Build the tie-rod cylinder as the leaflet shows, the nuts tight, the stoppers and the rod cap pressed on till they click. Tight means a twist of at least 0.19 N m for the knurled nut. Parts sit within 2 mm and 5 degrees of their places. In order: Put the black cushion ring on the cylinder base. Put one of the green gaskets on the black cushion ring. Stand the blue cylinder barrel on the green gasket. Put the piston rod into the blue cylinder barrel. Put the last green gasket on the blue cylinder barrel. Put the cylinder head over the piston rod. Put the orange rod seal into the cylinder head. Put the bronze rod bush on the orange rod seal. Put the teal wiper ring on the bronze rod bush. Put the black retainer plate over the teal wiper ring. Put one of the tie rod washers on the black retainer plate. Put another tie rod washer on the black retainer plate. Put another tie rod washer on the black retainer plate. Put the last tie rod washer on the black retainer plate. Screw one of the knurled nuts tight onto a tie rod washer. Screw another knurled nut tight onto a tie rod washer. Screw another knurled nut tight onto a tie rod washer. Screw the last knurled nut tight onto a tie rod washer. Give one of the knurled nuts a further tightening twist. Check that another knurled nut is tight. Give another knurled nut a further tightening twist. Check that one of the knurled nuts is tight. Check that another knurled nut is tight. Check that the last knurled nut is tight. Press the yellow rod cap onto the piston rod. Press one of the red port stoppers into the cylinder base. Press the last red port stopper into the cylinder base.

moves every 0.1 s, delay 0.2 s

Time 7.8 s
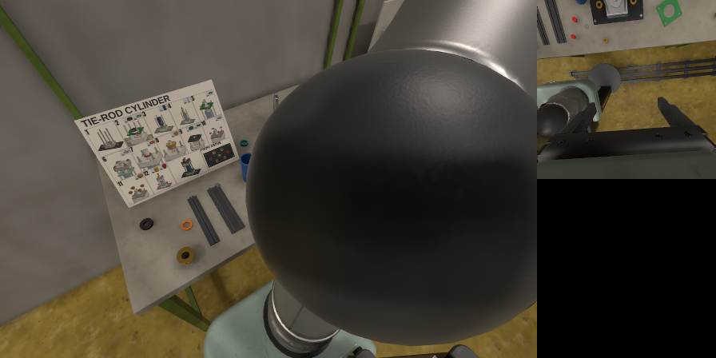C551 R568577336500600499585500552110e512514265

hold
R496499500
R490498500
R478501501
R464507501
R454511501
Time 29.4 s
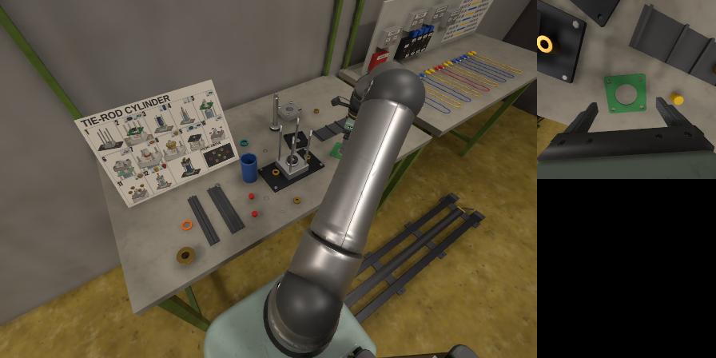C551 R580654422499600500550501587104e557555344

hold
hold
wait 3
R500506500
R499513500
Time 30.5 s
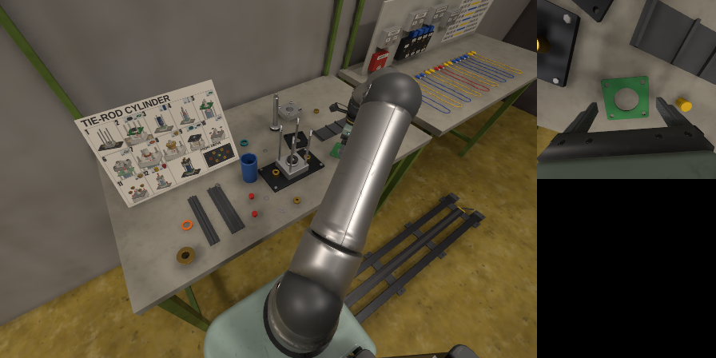C551 R580661422499600500550501587104e558557345

R500505500
R500503500
R500502500
R500502500500500500460
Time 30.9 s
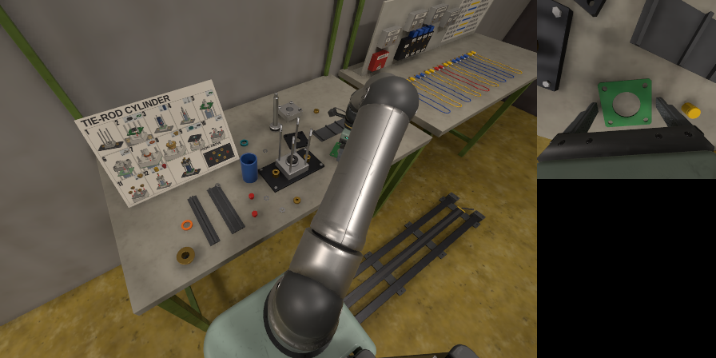C551 R579665422499600500550500587104e558559347

R500502500500500500460
R501502501501500499460
R500502500501500499490
R500501500501500500490
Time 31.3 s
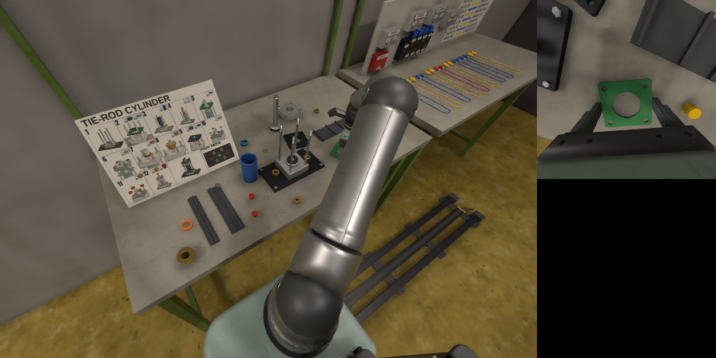C551 R579665422499600500550501587089e558560347

R500498500500500500490
R500493500
R500484500
R501478500
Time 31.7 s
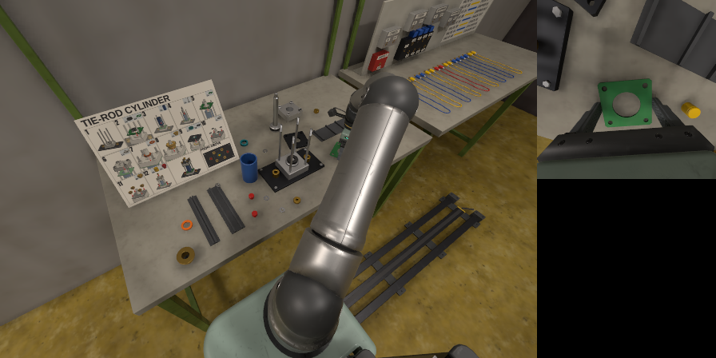C551 R579664422500600500550500587089e558559347

R501479500
R500486500
R499493500
hold
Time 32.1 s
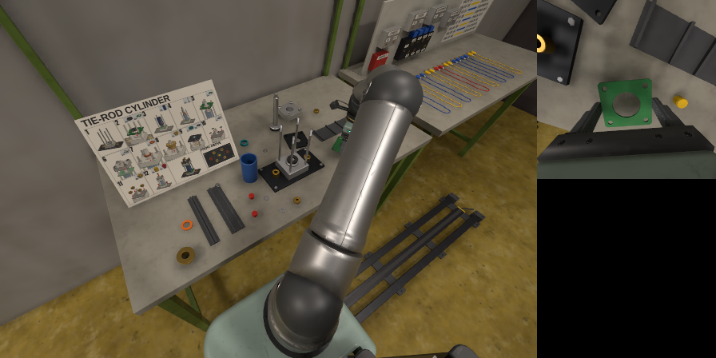C551 R580656421500600500550500587089e557556345

R500500500
hold
R500499500
R500493500
R499484500500501500500
R495470498500504500500
